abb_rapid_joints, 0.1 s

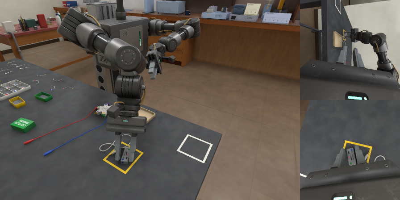R joints -58 139 32 71 -62 -2 -3, 637 -623 23, 28 -51 -82, -87 -49 0, 30. L joints 98 -5 -102 103 -5 -43 1, 488 -278 121, 46 -87 -19, -16 -29 94, 20. Torso joints 558. Camera 900 -854 440, -50 68 -54, 81 59 0
T_ROB_R: MoveAbsJ [-58.0,139.0,32.0,71.2,-61.6,-1.7,-2.7], vmax, fine, tool0;
T_ROB_R: g_MoveTo 29.9;
T_ROB_L: MoveAbsJ [97.9,-4.6,-101.9,102.5,-5.5,-42.6,0.7], vmax, fine, tool0;
T_ROB_L: g_MoveTo 19.6;
Set_torso [558.5];

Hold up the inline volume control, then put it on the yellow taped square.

T_ROB_R: MoveAbsJ [-53.4,140.4,31.2,69.6,-64.6,1.8,-5.2], vmax, fine, tool0;
T_ROB_L: MoveAbsJ [97.9,-4.6,-101.9,102.6,-5.5,-42.6,0.7], vmax, fine, tool0;
